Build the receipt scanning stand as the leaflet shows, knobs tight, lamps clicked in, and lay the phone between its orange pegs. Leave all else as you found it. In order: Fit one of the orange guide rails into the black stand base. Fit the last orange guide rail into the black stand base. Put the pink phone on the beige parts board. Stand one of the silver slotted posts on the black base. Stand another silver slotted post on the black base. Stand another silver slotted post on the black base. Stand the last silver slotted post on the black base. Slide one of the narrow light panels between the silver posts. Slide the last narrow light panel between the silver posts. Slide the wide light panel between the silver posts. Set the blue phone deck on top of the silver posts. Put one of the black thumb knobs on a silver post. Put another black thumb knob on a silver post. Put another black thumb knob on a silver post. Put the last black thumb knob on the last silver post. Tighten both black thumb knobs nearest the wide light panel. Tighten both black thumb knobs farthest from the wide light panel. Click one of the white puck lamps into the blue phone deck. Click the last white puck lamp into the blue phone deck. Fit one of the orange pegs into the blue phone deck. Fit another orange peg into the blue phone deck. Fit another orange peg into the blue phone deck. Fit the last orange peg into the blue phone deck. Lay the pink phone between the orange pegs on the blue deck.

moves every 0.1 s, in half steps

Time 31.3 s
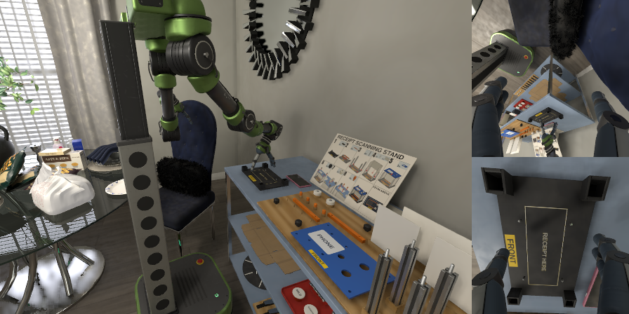C521 R540635562500600500589500545126t500425646i512574647m488574647e506555504 L412586641527594481556500583126t500575645i512426647m488426647e407583569

hold
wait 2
R518498495508514494500t500506500i500494500m500494500 L500500497
R539498487517532488500t500512500i500488500m500488500
R558494464519554488500t500511500i500489500m500489500
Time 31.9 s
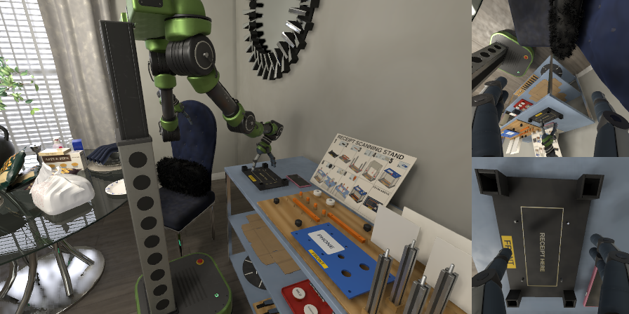C521 R542635562502600503592497540118t500432646i512567647m488567647e505557501 L412587641527594481556500583126t500575645i512426647m488426647e407583569

R564486437518570490500t500511499i500490499m500490499
R564478412515580495500t500511499i500490499m500490499
R557472392511584500500t500511500i500489500m500489500
R548470375507584504500t500512500i500488500m500488500
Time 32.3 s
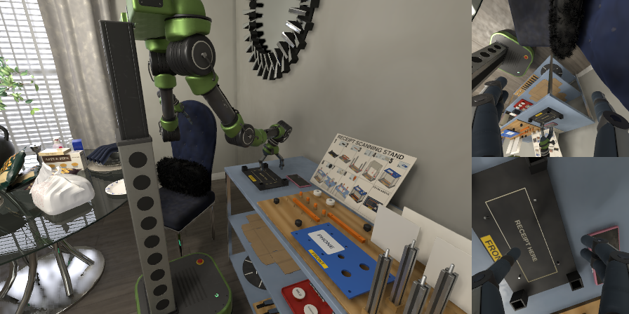C521 R552633552509599509600491501090t500446645i512553646m488553646e503568486 L412587641527594481557500582126t500575645i512426647m488426647e407583569

R541470366504584507500t500513500i500487500m500487500
R536470359502582510500t500512500i500488500m500488500
R535472355499580510500t500512500i500488500m500488500
R536474356496578510500t500512500i500488500m500488500
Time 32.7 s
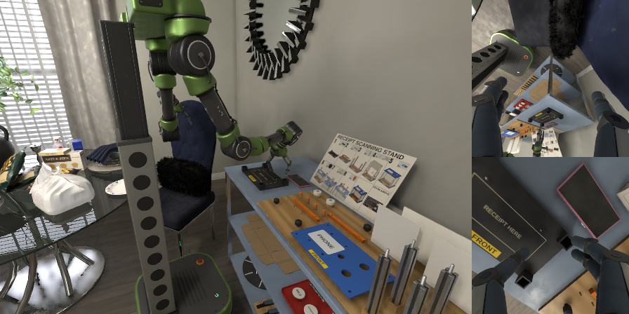C521 R558628531508599507591495458060t500461646i512539647m488539647e498576471 L412587641528594481556500583126t500575645i512426647m488426647e407583569

R539478359495578509500t500512500i500488500m500488500
R544482366496582507500t500512500i500488500m500488500
R550486371497584503500t500503500i500498500m500498500
R553490377499586499500t500511497i500491498m500491498
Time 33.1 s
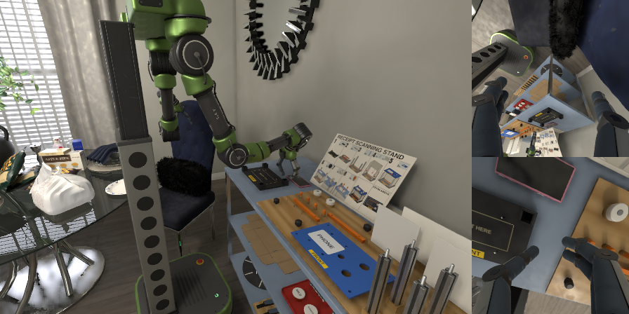C521 R564625512506600502569498428035t500474646i512526647m488526647e495579461 L412587641527594481557500583126t500575645i512426647m488426647e407583569

R554492378498586496500t500502500i500498500m500498500
R554496378500586494500t500510497i500492498m500492498
R556498379500586494500t500499501i500499501m500499501
R556502379498586496500t500505499i500496499m500496499
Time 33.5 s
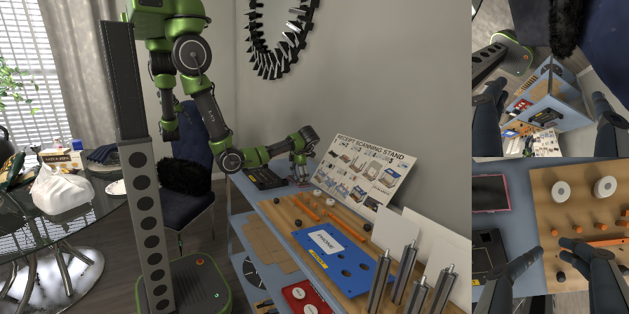C521 R573624494507600499530497405023t500481644i512521645m488521645e491581454 L412587641527594481557500583126t500575645i512426647m488426647e407583569

R558506379498588496500t500512496i500490497m500490497
R557510381497588494500t500497501i500501501m500501501
R556512379496588496500
R556514379496586496500
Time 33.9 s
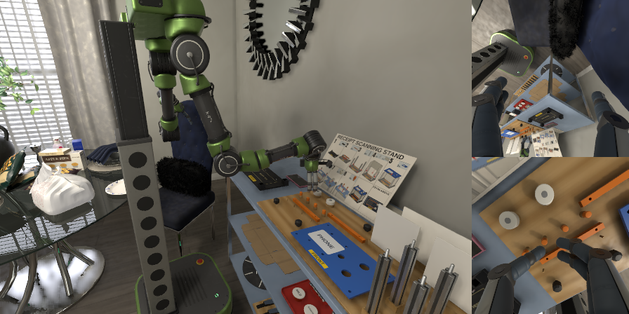C521 R583626473507600494478496403021t500481644i512519646m488519646e490582450 L412587641527594481557500583126t500575645i512426647m488426647e407583569

R556516379496586496500
R557518381496586496500
R557520381494586497500
R557520384494586497500
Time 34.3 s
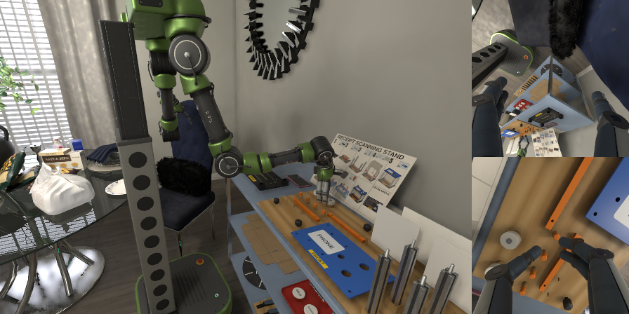C521 R592628455504599489437494423026t500478645i512521647m488521647e492581447 L412587641527594481557500583126t500575645i512426647m488426647e407583569

R556518385494584497500
R550516394494576497500
R545516408494566497500
R533522432496548499500
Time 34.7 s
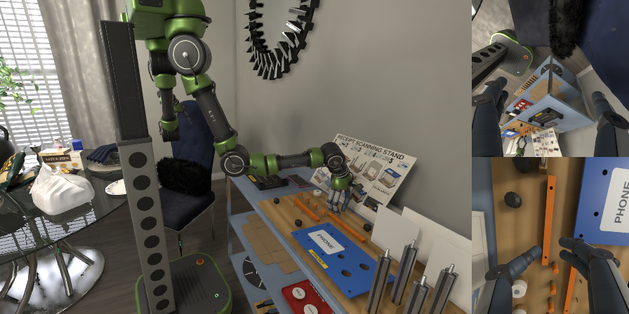C521 R600631438499599486411493456026t500478645i512521647m488521647e498579445 L412587641527594481557500583126t500575645i512426647m488426647e407583569

R521528457496532499500
R511528477
R504524490499508499500
R498516496
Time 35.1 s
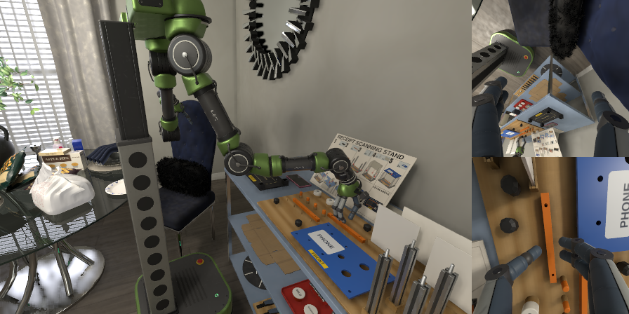C521 R603636432498599485405493469026t500478645i512521647m488521647e501578444 L412587641527594481557500583126t500575645i512426647m488426647e407583569

R497512497
hold
R499504499
hold
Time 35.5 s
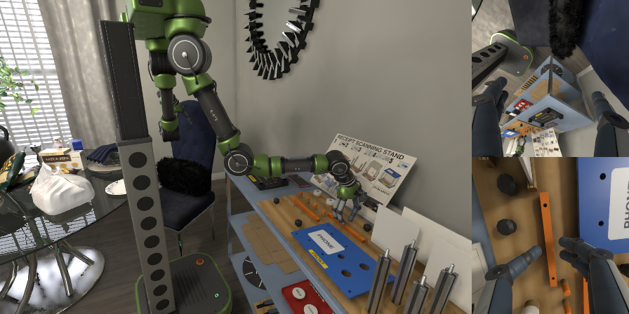C521 R603637432498599485405493469026t500478645i512521647m488521647e501578444 L412587641527594481557500583126t500575645i512426647m488426647e407583569

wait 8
R497498497
hold
hold
hold
hold
R499508499
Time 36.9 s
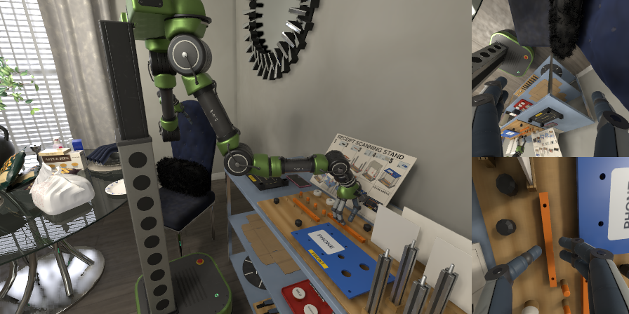C521 R603637432498599485405493469026t500478645i512521647m488521647e501578444 L412587641527594481557500583126t500575645i512426647m488426647e407583569

R499516499
R499524499
R499524499
R499520499
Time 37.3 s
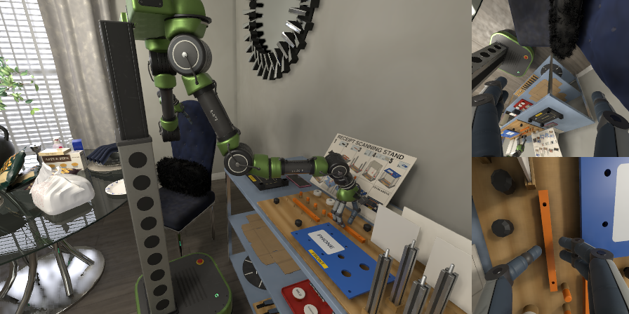C521 R603640432498599485405493469026t500478645i512521647m488521647e501578444 L412587641527594481557500583126t500575645i512426647m488426647e407583569

R497516500
R499510499
R499506499
R499504499
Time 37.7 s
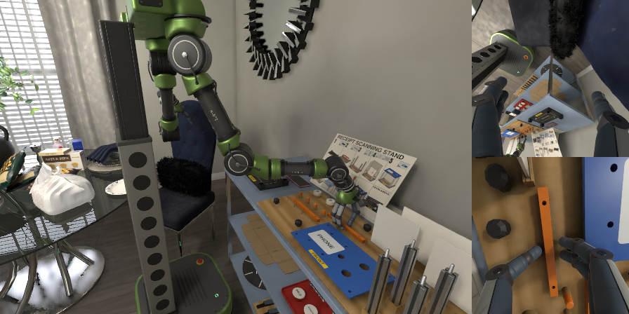C521 R602642432498599485405493469026t500478645i512521647m488521647e501578444 L412587641527594481557500583126t500575645i512426647m488426647e407583569

hold
hold
hold
Rt500503500i500495500m500495500
Rt500504500
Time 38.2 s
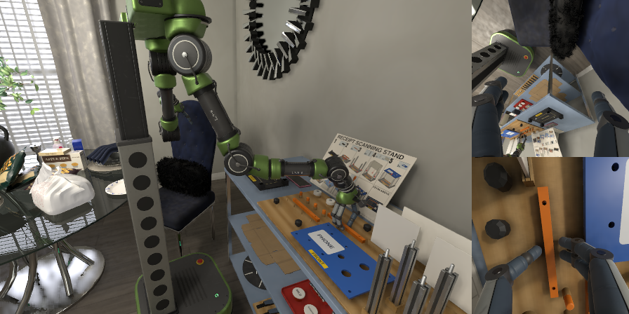C521 R602643432498599485405493469025t500478645i512520647m488520647e501578444 L412587641527594481557500583126t500575645i512426647m488426647e407583569

Rt500504500i500494500m500494500
Rt500504501i500494500m500494500
Rt500504501i500494500m500494500
Rt500505500i500494500m500494500
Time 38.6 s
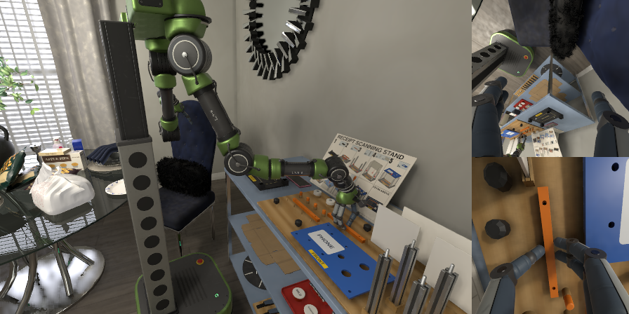C521 R602643432498599485405493469013t500483646i512513647m488513647e501578444 L412587641527594481557500583126t500575645i512426647m488426647e407583569

Rt500501500i500494500m500494500
Rt500510496i500493497m500493497
Rt500520490i500486493m500486493
Rt500528485i500481490m500481490
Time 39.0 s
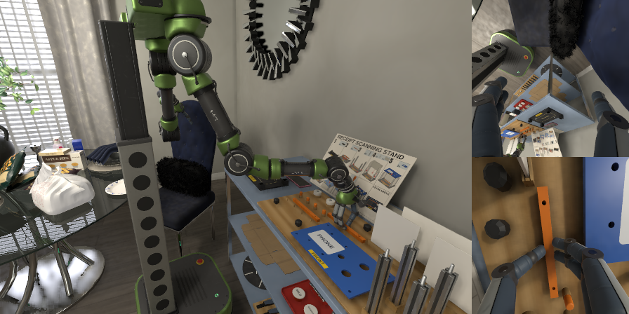C521 R602643432498599485405493469008t500486645i512511647m488511647e501578444 L412587641527594481557500583126t500575645i512426647m488426647e407583569

Rt500526486i500481490m500481490
Ri500480490m500480490
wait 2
R497466500
R496432507500496500500
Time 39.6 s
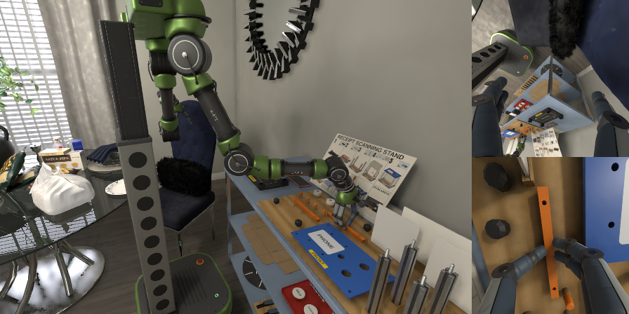C521 R602643432498599485405493469008t500486645i512511647m488511647e501578444 L412587641527594481557500583126t500575645i512426647m488426647e407583569

R485408530500480500500
R474406557500460500500
R460430586500438500500
R451456605500424500500
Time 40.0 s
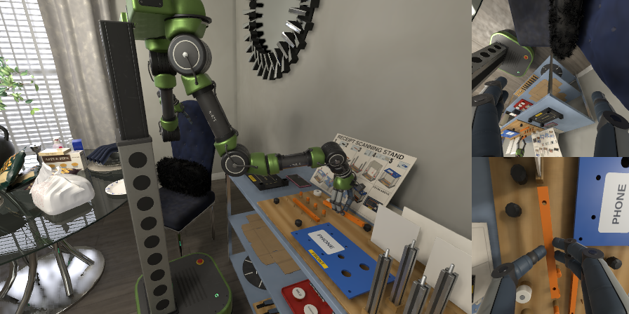C521 R600629439501599484411494454008t500486645i512511647m488511647e498579445 L412587641527594481557500583126t500575645i512426647m488426647e407583569

R449480616501416501500
R447492621501412501500
R447498621501410501500
R446500622501410501500
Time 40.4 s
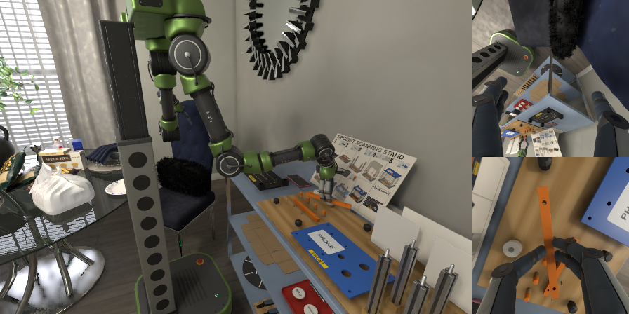C521 R592626457507599486440493420008t500486645i512511647m488511647e492581448 L412587641527594481556500583126t500575645i512426647m488426647e407583569

R446500622501410501500
R446500622501410501500
R446500622501408501500
R447500621501408501500t500524488i500479490
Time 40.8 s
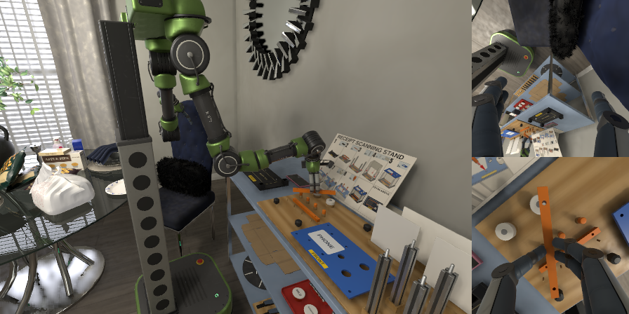C521 R585626473512599489478492403008t500486645i512511647m488511647e489582451 L412587641527594481557500583126t500575645i512426647m488426647e407583569

R447500621501410501500
R447500621501410501500
R447498621501410501500
R447498621501410501500
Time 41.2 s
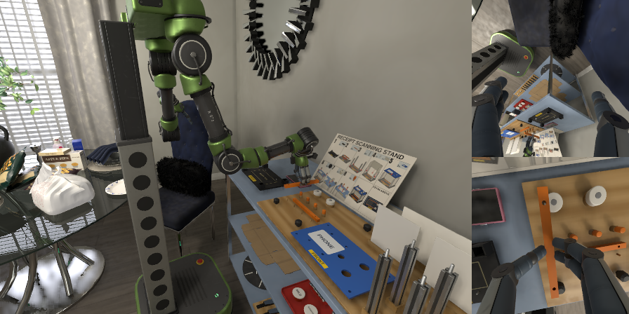C521 R576627495516599497531492405008t500486645i512511647m488511647e491581456 L412587641527594481557500583126t500575645i512426647m488426647e407583569

R447498621501410501500
R447498621501410501500
R449500619501410501500
R450498620501412501500
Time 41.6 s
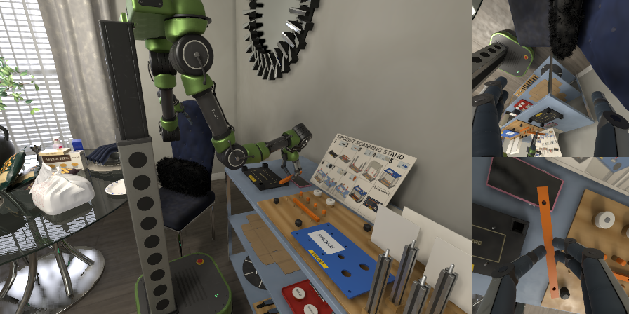C521 R568627514515599504572492431008t500486645i512511647m488511647e495579462 L412587641527594481557500583126t500575645i512426647m488426647e407583569

R453498626506414497500
R459498634507416493500
R466500641508418488500
R468500645508418488500
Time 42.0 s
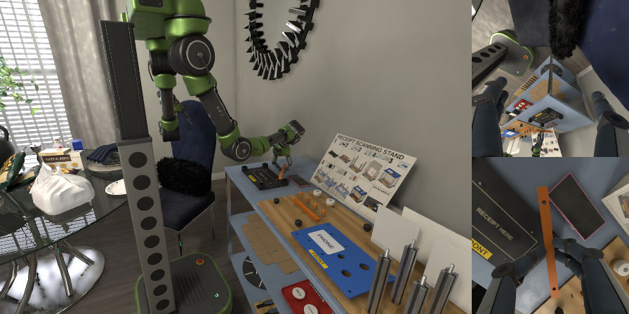C521 R562627534514598513595491469008t500486645i512511647m488511647e500575472 L412587641527594481557500583126t500575645i512426647m488426647e407583569

R468502643505416489500
R463508633503418491500i500479489m500479489
R458524595497428497500
R452540554492442506500
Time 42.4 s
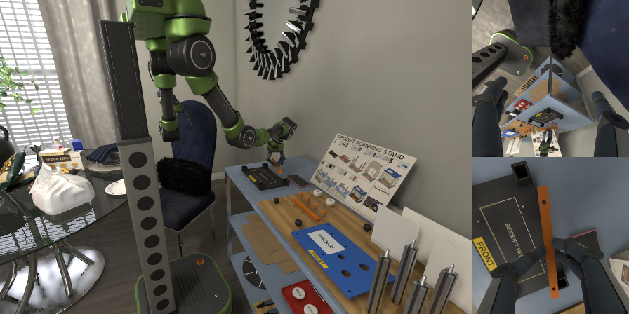C521 R557628556512597520598486511008t500486645i512511646m488511646e505567487 L412587641527594481556500583126t500575645i512426647m488426647e407583569

R457546514490460510500
R464542491489476512500
R478532485
R487524488
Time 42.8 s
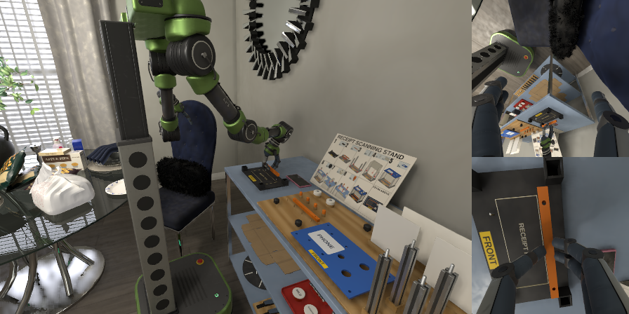C521 R551635557503599516595492529008t500486645i512511646m488511646e507563492 L412587641527594481557500583126t500575645i512426647m488426647e407583569

R496516493
R498510496
hold
R500502497
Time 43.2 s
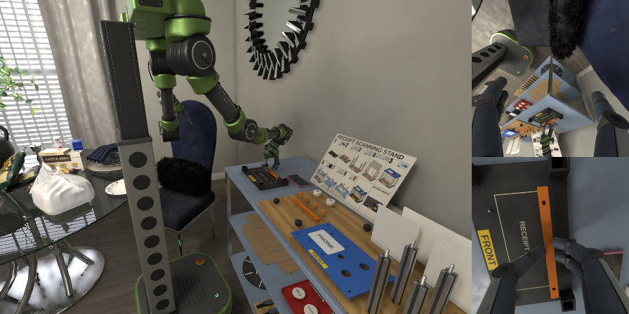C521 R550638557502599515595493530008t500486645i512511646m488511646e507562492 L412587641527594481556500583126t500575645i512426647m488426647e407583569

hold
hold
hold
hold
hold
Rt500523489
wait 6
R500502497500500497500
R501506499500500494500
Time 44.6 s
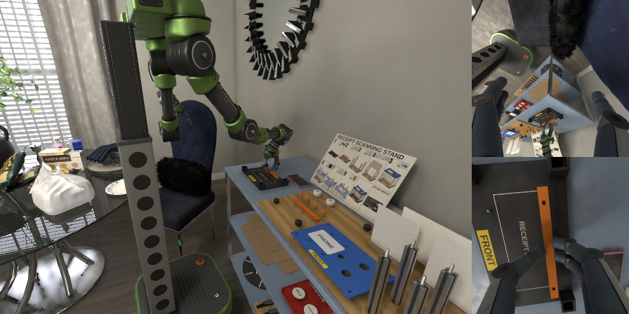C521 R550638557503599515595493530008t500486645i512511646m488511646e507562492 L412587641527594481557500583126t500575645i512426647m488426647e407583569

R501508499
R500508500
R499508499
R500508497
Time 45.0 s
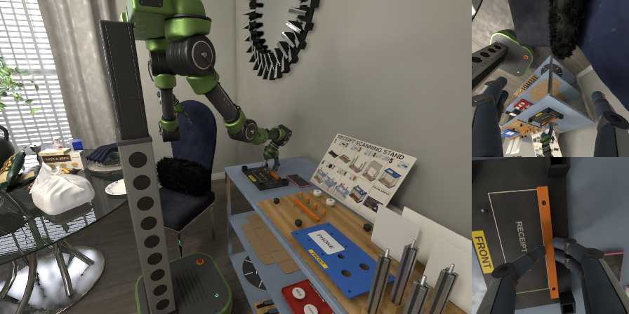C521 R551639557505599515595491530008t500486645i512511646m488511646e507563492 L412587641527594481557500583126t500575645i512426647m488426647e407583569

R500510497
R500510497
R500510497
R498510496
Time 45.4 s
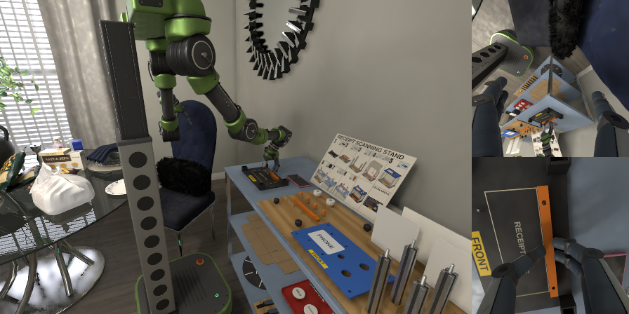C521 R551641557505599515595491530008t500486645i512511646m488511646e507562493 L412587641527594481557500583126t500575645i512426647m488426647e407583569

R497508497
R497506497
hold
hold
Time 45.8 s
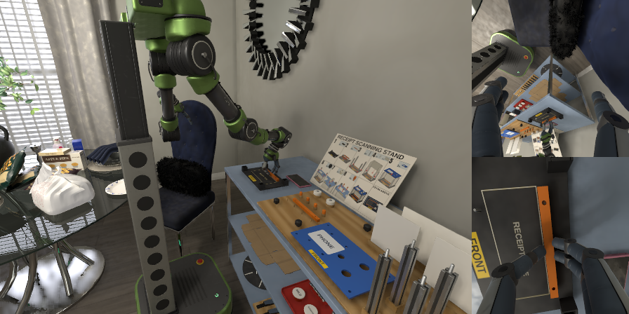C521 R551642557505599515595491530008t500486645i512511646m488511646e507562493 L412587641527594481557500583126t500575645i512426647m488426647e407583569

hold
Rt500518492i500484492m500484492
Rt500506498i500494498m500494498
Rt500499500i500501500m500501500
Rt500498500i500502500m500502500
Rt500497500i500503500m500503500
R500500497t500496500i500503500m500503500
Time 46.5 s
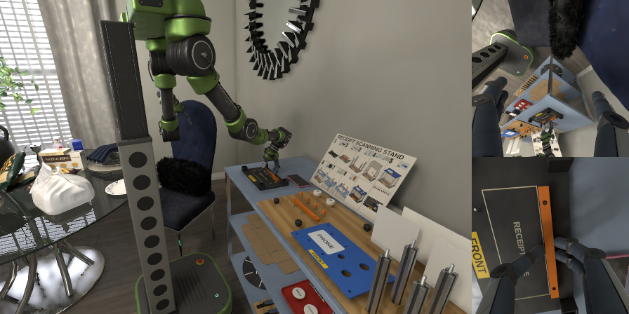C521 R551643557505599515595491530013t500484645i512514647m488514647e507562493 L412587641527594481557500583126t500575645i512426647m488426647e407583569

Rt500492501i500508500m500508500
Rt500490501i500506500m500507500
Rt500490501
Rt500491501m500502500
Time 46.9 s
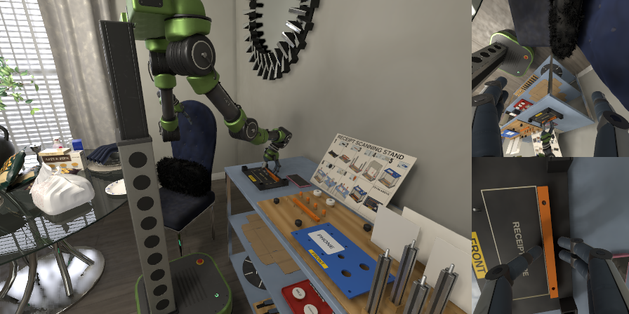C521 R551642557505599515595491530026t500478645i512520647m488521647e508561493 L412587641527594481557500583126t500575645i512426647m488426647e407583569

hold
Rt500494501
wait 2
R501476484500510500500t500496501
R505454469500522500500
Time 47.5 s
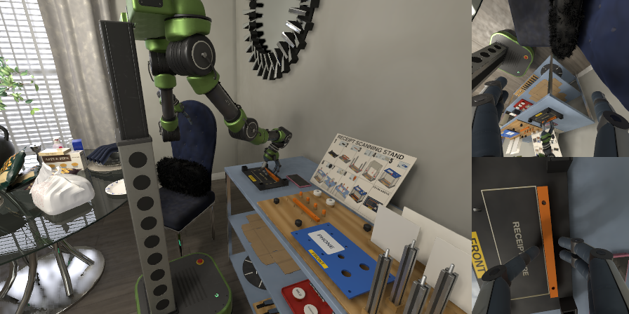C521 R551642557505599515595491529031t500473645i512521647m488521647e507562493 L412587641527594481557500583126t500575645i512426647m488426647e407583569

R512444446501544499500t500500501
R519450424501564499500t500505500
R521460407500578500500t500506500
R522466397500586503500
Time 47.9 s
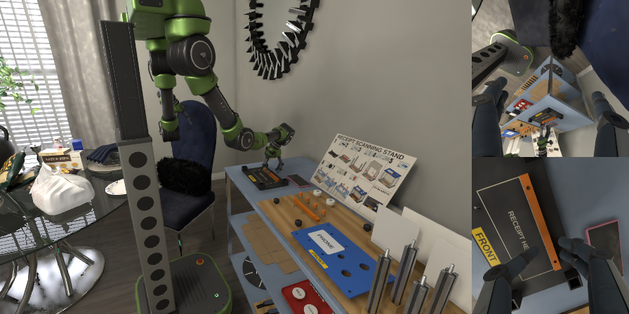C521 R553635549509599514599490507030t500474646i512521647m488521647e502571482 L412587641527594481557500582126t500575645i512426647m488426647e407583569

R521468396500588503500
R522470397501590501500
R522470397500590500500
R522472397500590500500
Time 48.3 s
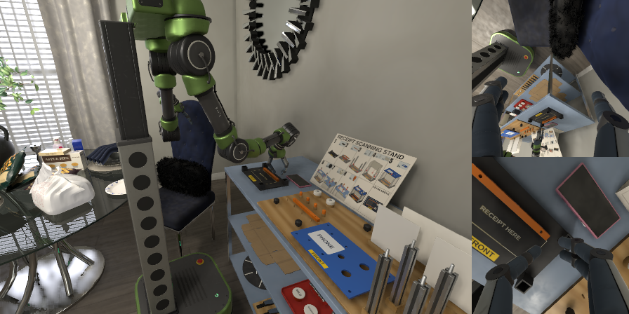C521 R557630532514599508589491456027t500477646i512521647m488521647e495578470 L412587641527594481557500583126t500575645i512426647m488426647e407583569

R522474397500588500500
R522478397501588501500
R525482397501588501500
R526486396500588500500
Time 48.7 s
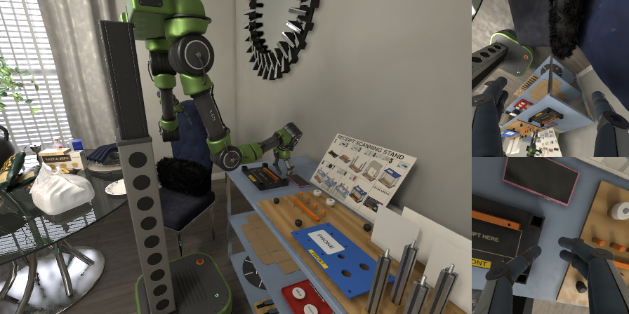C521 R561626516515599501560492420027t500477646i512521647m488521647e488582461 L412587641527594481557500583126t500575645i512426647m488426647e407583569

R526488396500588500500
R525492397500588497500
R524496396501588499500
R525500394500588497500
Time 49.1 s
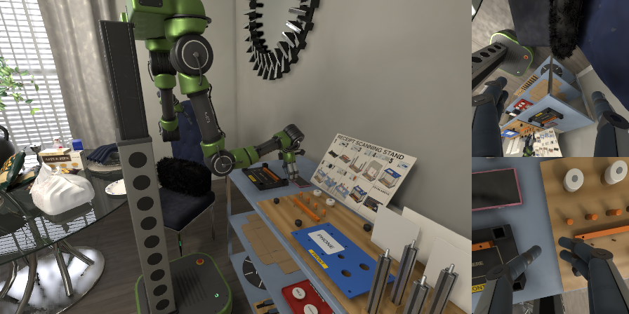C521 R565625500514599494517492402027t500477646i512521647m488521647e481584455 L412587641527594481557500583126t500575645i512426647m488426647e407583569

R525504394500590497500
R526508396499590499500
R526512396500588500500
R526514396500588500500
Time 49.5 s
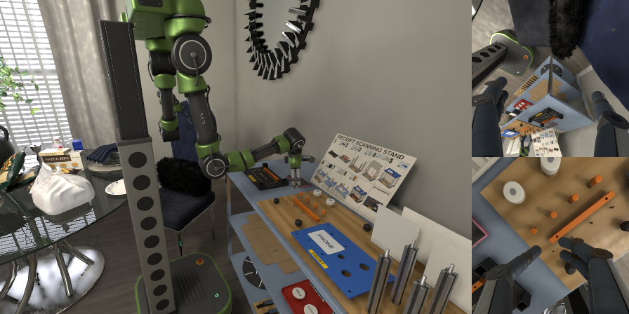C521 R569626484510599489469492405027t500477646i512521647m488521647e477585451 L412587641527594481557500583126t500575645i512426647m488426647e407583569

R525516397500588497500
R525518397500588497500
R525518397500588497500
R525518400499586499500
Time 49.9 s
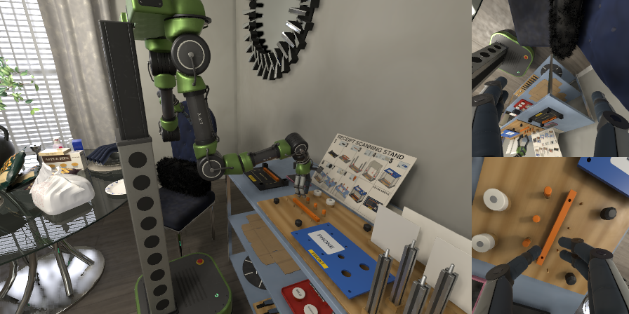C521 R573629468504599486430493429027t500477646i512521647m488521647e475585450 L412587641527594481557500583126t500575645i512426647m488426647e407583569

R524516407499578499500
R521516419497568497500
R515522437499552499500
R510528457499536499500
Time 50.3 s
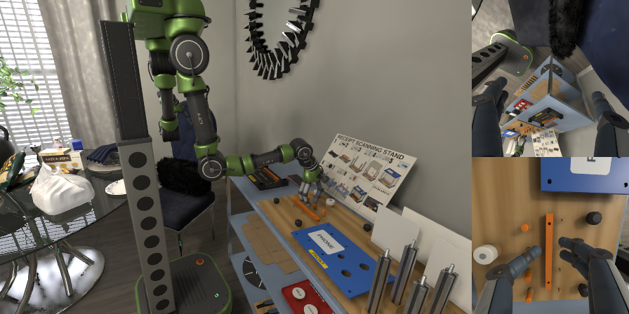C521 R577632455498599485408493461027t500477646i512521647m488521647e476585449 L412587641527594481557500583126t500575645i512426647m488426647e407583569

R505530477499520499500
R501524490
R500518494
R497512497
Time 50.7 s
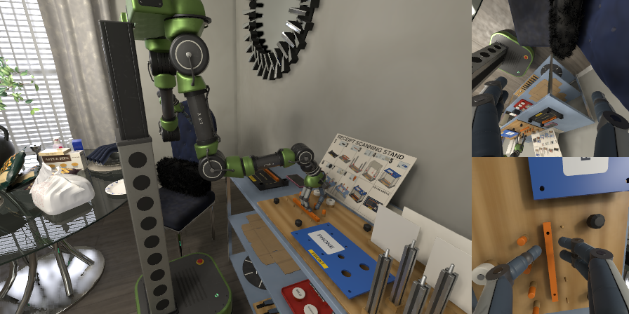C521 R578636452498599485405493470027t500477646i512521647m488521647e476585449 L412587641527594481557500583126t500575645i512426647m488426647e407583569

hold
hold
hold
hold
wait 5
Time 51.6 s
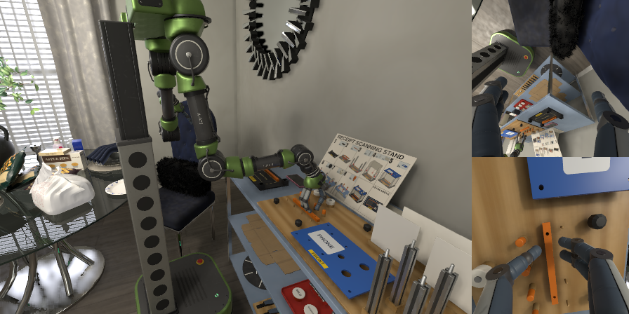C521 R577637452498599484405493470027t500477646i512521647m488521647e476585449 L412587641527594481557500583126t500575645i512426647m488426647e407583569

R500512500
R500522500
R500528500
R500528500
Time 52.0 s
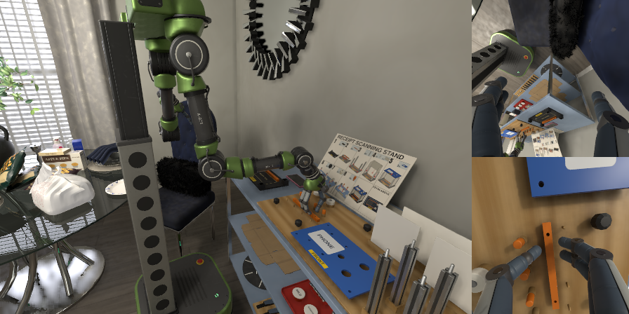C521 R577639453498599484405493470027t500477646i512521647m488521647e476585449 L412587641527594481557500583126t500575645i512426647m488426647e407583569

R500524497
R499518499
R499512499
R499506499
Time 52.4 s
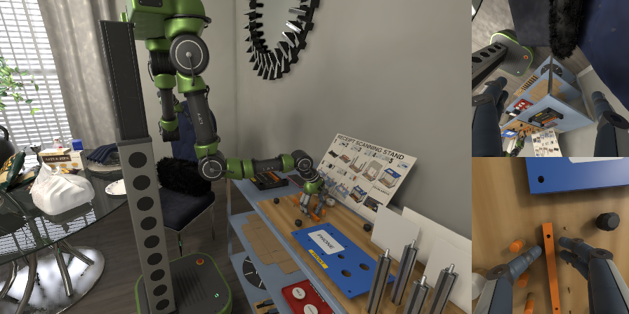C521 R578642453498599484405493470027t500477646i512521647m488521647e476585449 L412587641527594481557500583126t500575645i512426647m488426647e407583569

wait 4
R499502499t500501499
hold
hold
hold
Rt500503501i500495500m500495500
